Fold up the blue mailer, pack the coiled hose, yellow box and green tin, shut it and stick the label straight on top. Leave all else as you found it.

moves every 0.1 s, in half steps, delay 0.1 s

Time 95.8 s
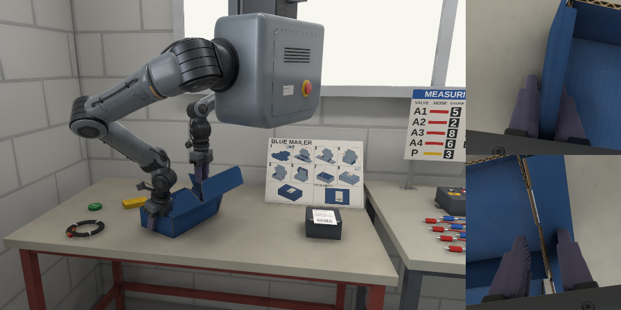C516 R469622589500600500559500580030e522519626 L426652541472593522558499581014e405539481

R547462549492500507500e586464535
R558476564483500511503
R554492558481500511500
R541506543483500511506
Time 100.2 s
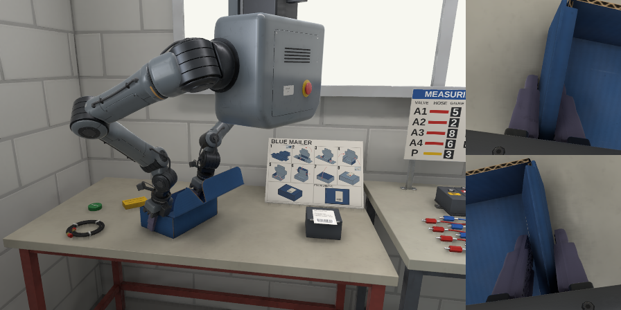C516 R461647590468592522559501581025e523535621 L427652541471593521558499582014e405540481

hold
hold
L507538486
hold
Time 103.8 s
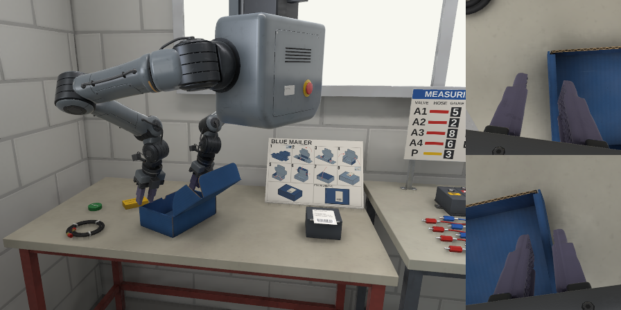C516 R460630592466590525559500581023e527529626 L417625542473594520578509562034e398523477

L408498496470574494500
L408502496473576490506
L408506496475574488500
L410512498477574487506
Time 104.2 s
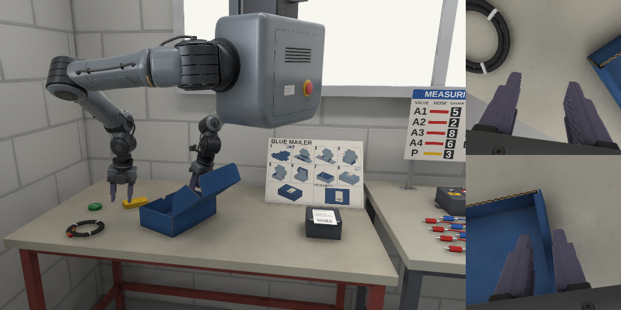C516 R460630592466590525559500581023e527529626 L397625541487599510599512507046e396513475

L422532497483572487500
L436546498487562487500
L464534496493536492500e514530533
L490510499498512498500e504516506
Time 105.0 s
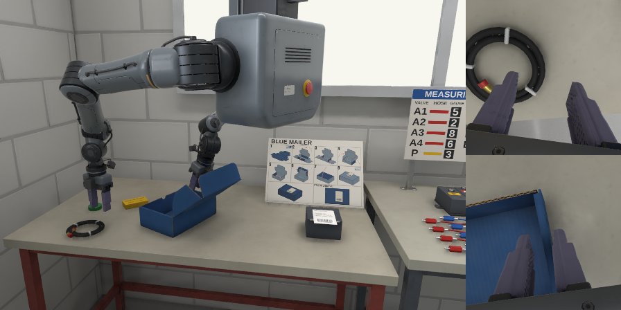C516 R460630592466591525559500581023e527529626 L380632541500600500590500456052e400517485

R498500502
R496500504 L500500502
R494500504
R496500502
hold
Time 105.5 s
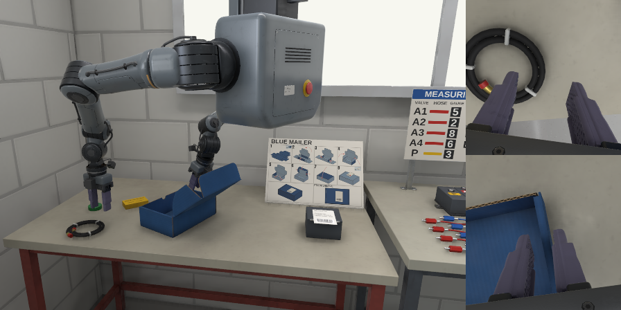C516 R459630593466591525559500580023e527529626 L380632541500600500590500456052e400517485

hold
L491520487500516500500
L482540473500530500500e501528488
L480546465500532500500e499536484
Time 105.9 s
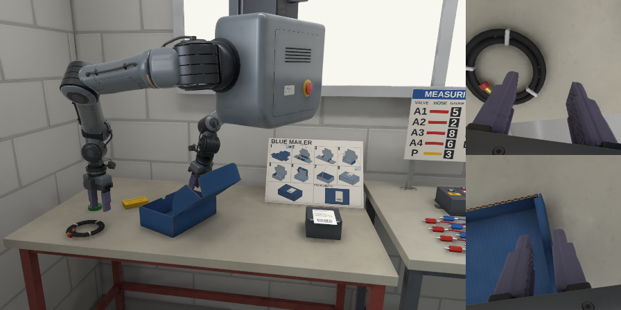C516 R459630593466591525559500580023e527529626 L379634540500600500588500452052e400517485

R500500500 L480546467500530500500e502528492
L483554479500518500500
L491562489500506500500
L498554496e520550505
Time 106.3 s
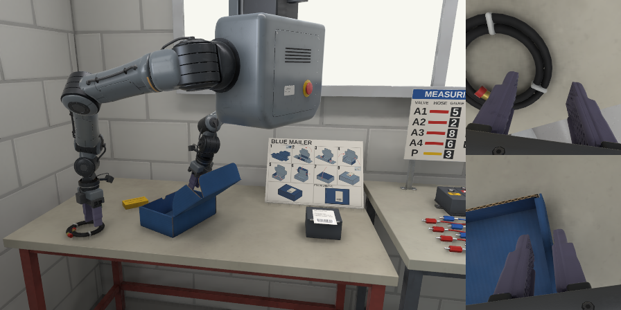C516 R459630593466590525559500580023e527529626 L375645533500600500576500435052e401525484

L498536498
L498518498
hold
hold
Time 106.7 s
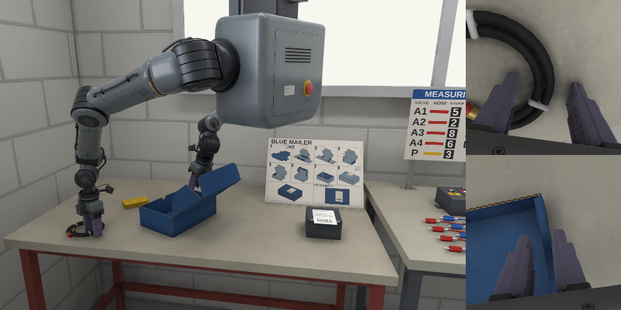C516 R459630593466591525559500580023e527529626 L375653533500600500576500435052e404533486

L498500500500500500460
L500500502500500500460
L500500502500500500460
L500500500
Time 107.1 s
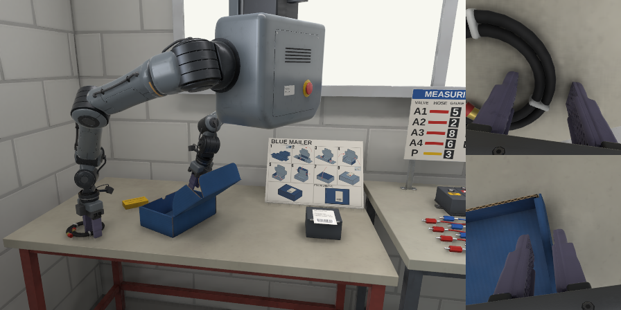C516 R459630593466591525559500581023e527529626 L375654533500600500576500435052e404533486

L500500500500500500460
L500500500500500500465
hold
hold
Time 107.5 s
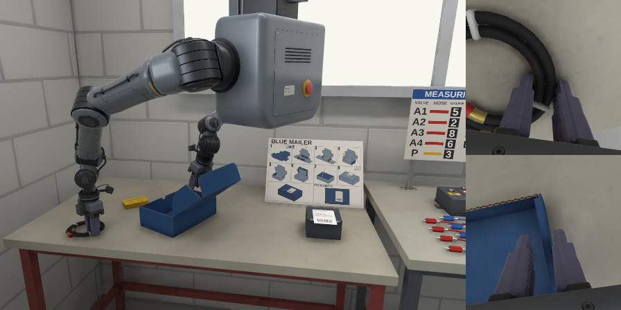C516 R459630593466591525559500581023e527529626 L375654533500600500576500435024e404533486

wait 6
L500498500
hold
hold
L498500500
hold
R502500502498500498500 L500498500
R515494515493500490500 L500488500
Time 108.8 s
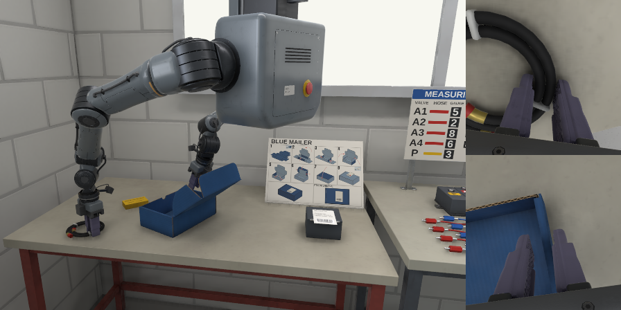C516 R459630593466591525559500581023e527529626 L375653533501600500576499434024e404533486

R530488532487500481500e519472515 L498472502
R538486538483500479500e525466518 L498452502
R540486539483500477500 L504432502500498500500
R538486534483500477500 L522418505500488500500
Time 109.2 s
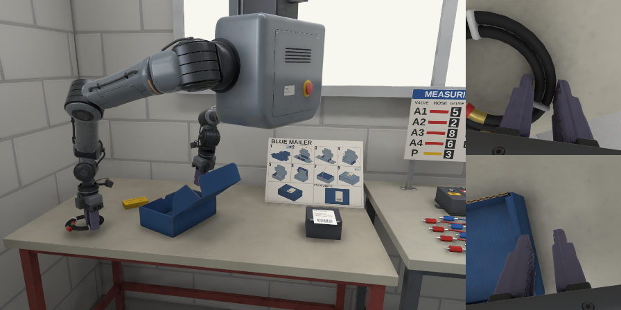C516 R465628599477596517559500580023e531524628 L375647533500600500576500435024e402528484

R536486534483500477500 L543414515500476500500
R540486537483500477500 L573432525500466500500
R536486534485500479500 L598454534500460500500
R525490522491500487500 L612474537500458500500
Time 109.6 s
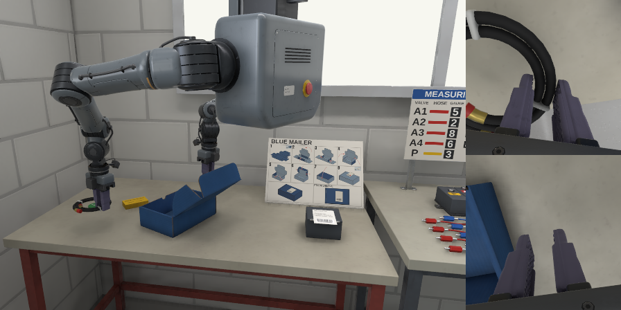C516 R473625607494600504559500581023e535519631 L384630536500600500586500448024e397517477

L612486537500458498500
L614494537500458498500
L614498539500456500500
L614500541500456500500
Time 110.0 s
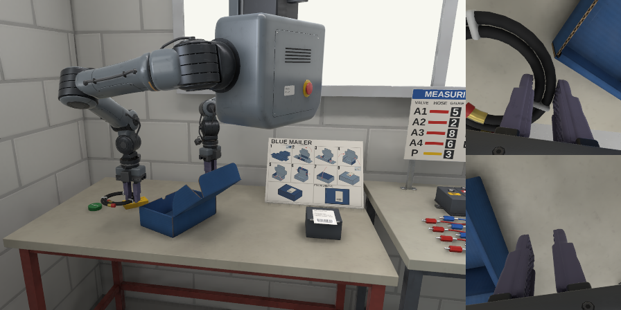C516 R476624609499600500559500581023e537518631 L409626544500600500598500479024e399520482

L614500539500458500500
L614500537500458500500e534524560
L614500539500458500500
L614500539500458500500e548520569
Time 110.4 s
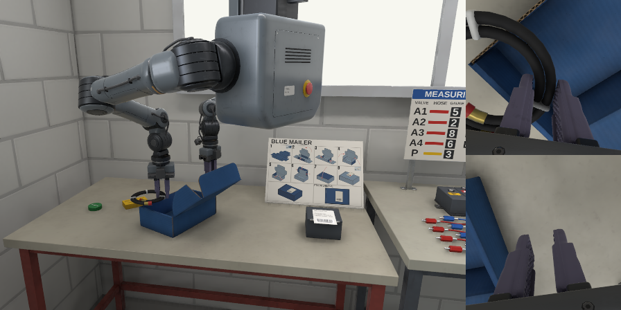C516 R476624609500600500559500581023e536518631 L438626554500600500599500516024e405526494

L606500537500460500500e550506569
L563500520500474500500e531496544
L518498507e511498515
hold
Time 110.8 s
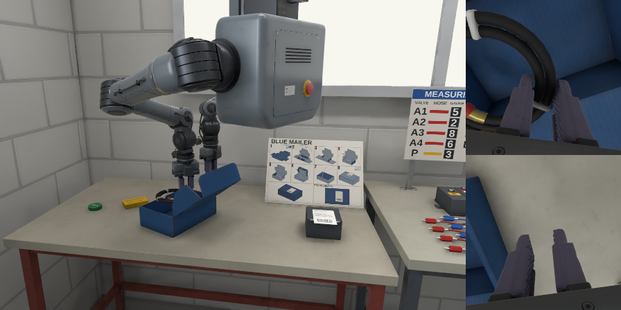C516 R477624609500600500559500581023e536518631 L456626561500600500592500539024e415528507

hold
L498542500
L496582500
L498590498
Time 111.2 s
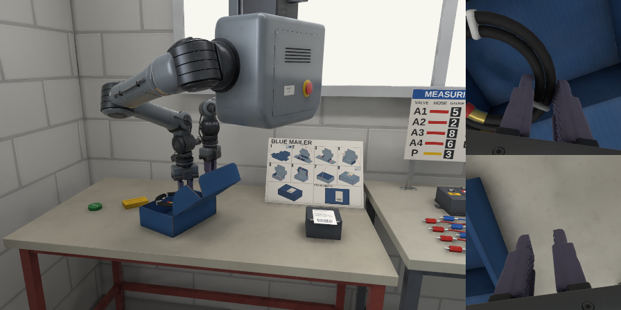C516 R476624609499600500559500581023e536518631 L455633560500600500592500539024e416530507

L498580500
L498564500
L500546500
L498528500
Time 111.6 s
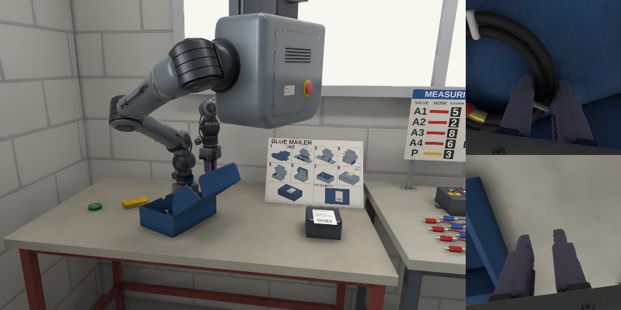C516 R476624609499600500559500581023e536518631 L455649560500600500592499539024e421540507

L498518500500500500510
L500508500500500500508
hold
L500498500
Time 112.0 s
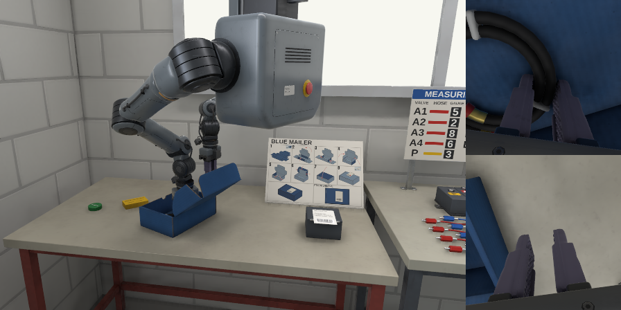C516 R476624609499600500559500581023e536518631 L455653560501600500592499539024e423543507

hold
hold
hold
hold
R500484500 L500480500
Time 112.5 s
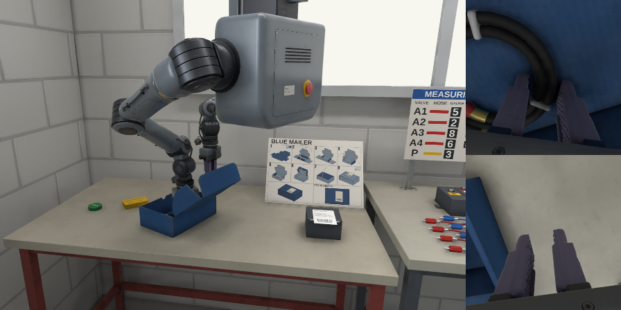C516 R476624609499600500559500581023e536518631 L455652560500600500592499539032e422543507

R500466500 L500458500
R498460502 L498436502
R500462500 L500420500
R498460500 L500416500
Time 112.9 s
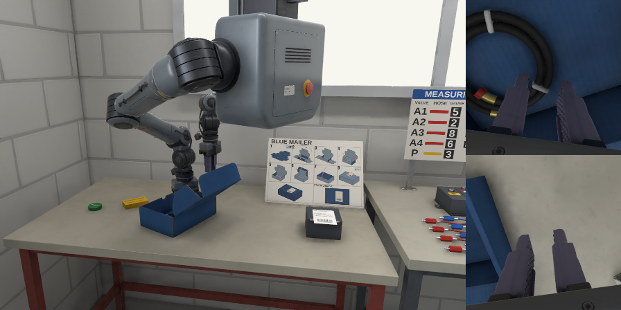C516 R476617609499600500559500581023e538515632 L455641560500600501592499539032e419538507

R500460500 L492426496
R500462500 L457450479
R500466500 L418474461e451466449
R498478498 L399486452
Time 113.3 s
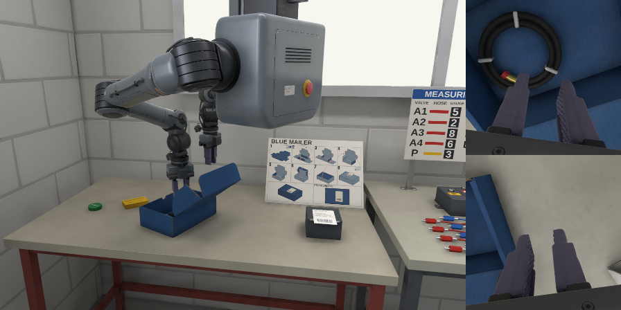C516 R477609610499600501559500581023e539511633 L451628559500600501592500539032e413529503

L399486452
L401486452
L409488456
L444492472
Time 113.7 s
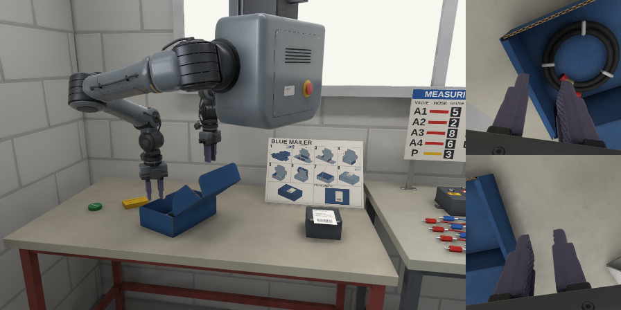C516 R476606609499600500559500581023e540509633 L426624547500600500592499539032e402523487

L483498491
hold
hold
B500500499
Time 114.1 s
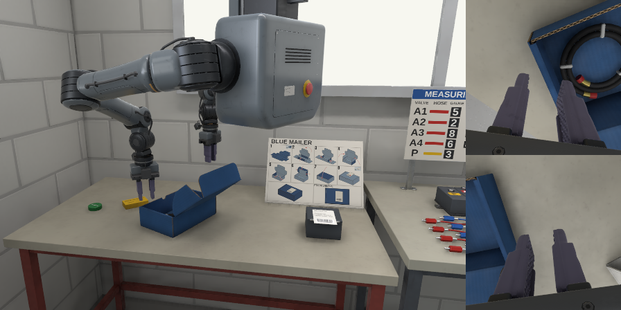C516 R477606609499600500559500581023e540509633 L422624544501600500592499539032e399522482

B500500495
B500500487
B500500478
B500500469
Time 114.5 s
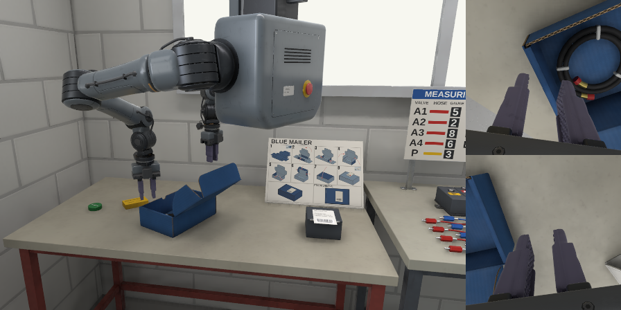C516 R479606611499600500561500579023e542509633 L423624547500600500593500536032e399522485

B499500461
B499500453
B500500445
B500500439
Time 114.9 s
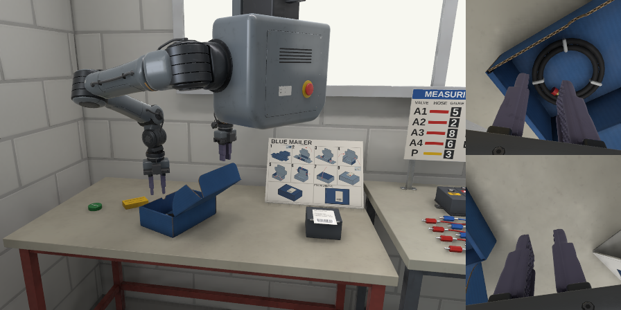C516 R492606615499600500570500572023e559509629 L429624558500600500597499526032e399522500

B500500434
B499500429
B499500426
B499500424
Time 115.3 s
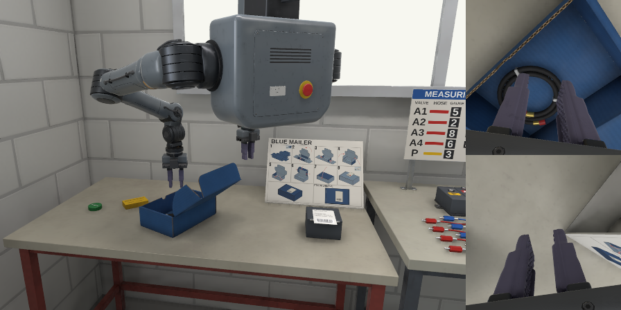C516 R521606619500600501584500554023e585509620 L446624579501600500600499503032e403522525

B500500422
B500500421
B499500422
B499500424
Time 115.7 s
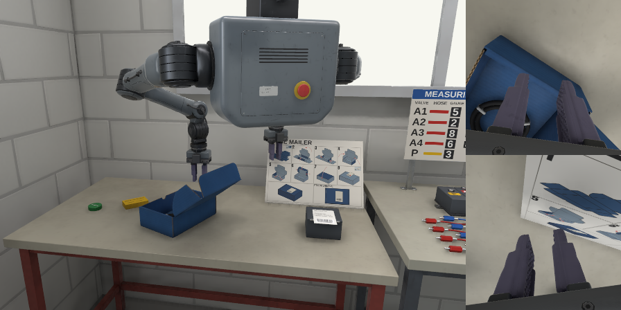C516 R551606617500600501595500531023e614509602 L469624596501600500598499478032e413522554

B500500427
B500500431
B499500436
B499500441
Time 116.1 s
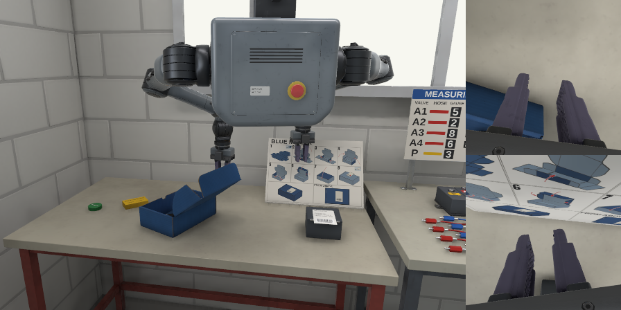C516 R578606608500600501600500509023e636509579 L493624606500600500590500457032e430522578

B500500447
B500500455
B500500463
B500500471
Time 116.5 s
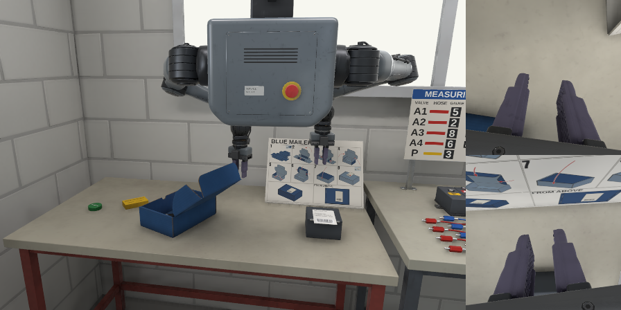C516 R595606598500600501600500494023e648509559 L510624609500600500583500444032e445522593

B500500480
B500499490
hold
hold
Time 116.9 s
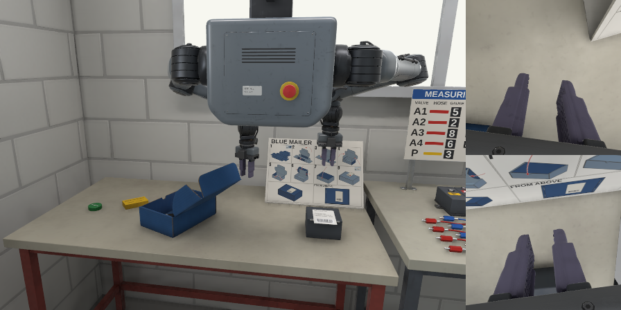C516 R600606594500600501599500489023e652509551 L517624610500600500580500439032e452522598

hold
hold
hold
E501500
E511498
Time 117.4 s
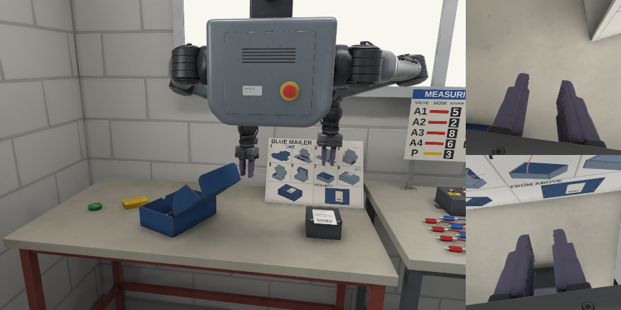C516 R600606594500600501599500489023e652509551 L516624610500600500580499440032e452522598

E531495
E558492
E587488
E613484
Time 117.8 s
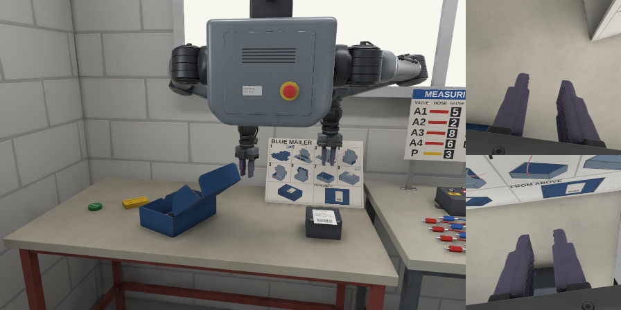C516 R600606594500600501599500489023e652509551 L516624610500600500580499440032e452522598

E635480
E652478
E662476
E665476
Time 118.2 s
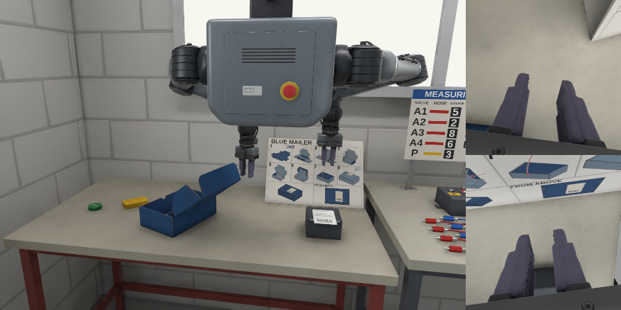C516 R600606594500600501599500489023e652509551 L516624610500600500580500440032e452522598

E662477
E651478
E635480
E613484
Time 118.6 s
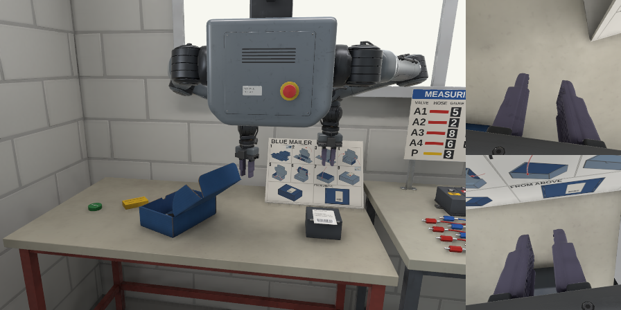C516 R600606594500600501599500489023e652509551 L516624610500600500580500440032e452522598

E586488
E556492
hold
hold
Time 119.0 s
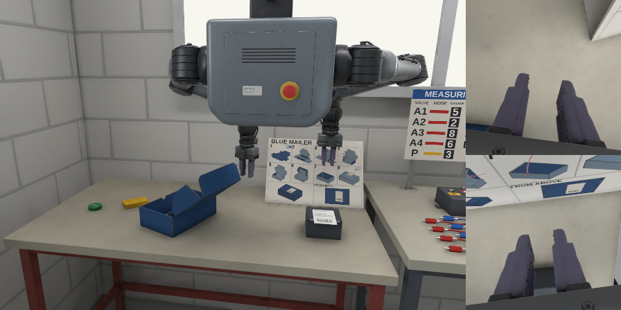C516 R600606594500600501599500489023e652509551 L516624610500600500580500440032e452522598

hold
hold
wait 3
L451502494500470500506
L403504490500438500511
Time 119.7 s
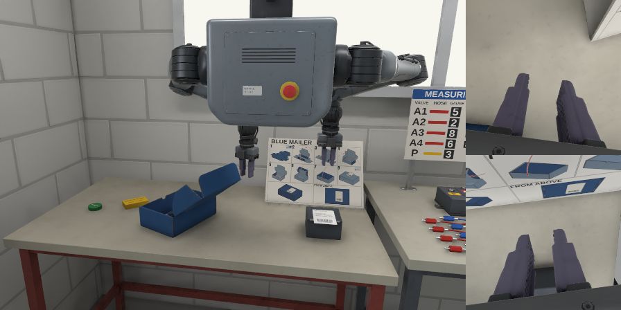C516 R600606594500600501599500489023e652509551 L516624610500600500580500440032e452522598

L380506488500428500500
L385506487500428500513
L389506486500428500500
L388506487498428501505
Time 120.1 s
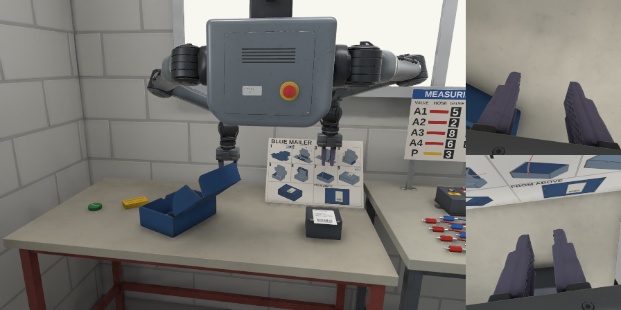C516 R600606594500600501599500489023e652509551 L493625607501600500599499487048e429523590

L386506488498428501500e413488440
L389506489500430500506e422484438
L389506489500430500500
L388506487500428500505
